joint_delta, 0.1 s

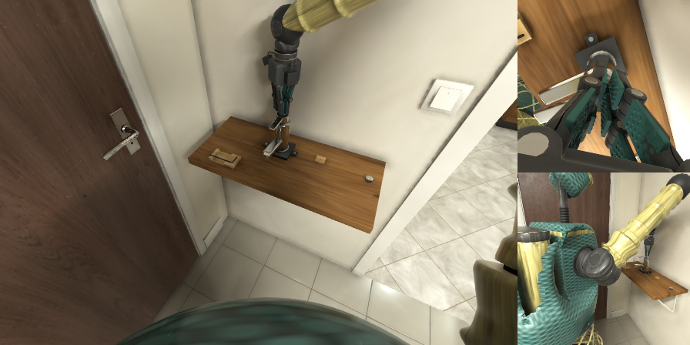R joints 135 18 33 92 -41 -60 17, 800 -127 174, 0 0 -100, 34 -94 0, 6. Torso joints 598. Base. Head -4 47. Camera 128 -6 586, 68 -5 -73, -7 -100 0

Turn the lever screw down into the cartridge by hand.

R522463441505559541736494 B500500500 E500500
